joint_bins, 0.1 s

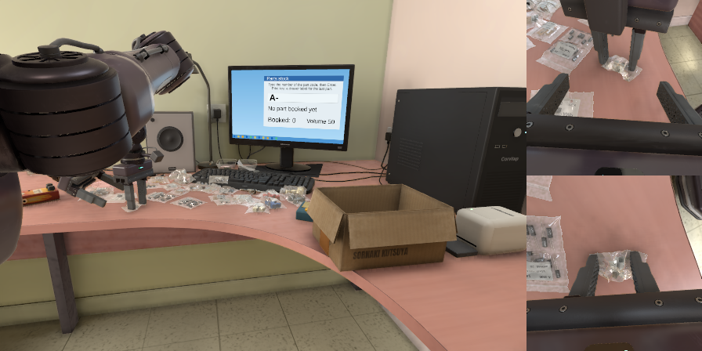R joints 107 9 -126 63 -67 31 76, 600 -103 15, -2 0 -100, -93 36 2, 38. L joints 96 22 -131 66 12 48 -98, 610 -31 40, -6 -87 -49, -99 11 -8, 108. Torso joints 541. Camera -236 -384 321, 96 -10 -26, -10 -99 1

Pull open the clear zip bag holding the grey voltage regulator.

129 127 128 129 129 128 123 88 128 128 128 128 128 128 128 251 128
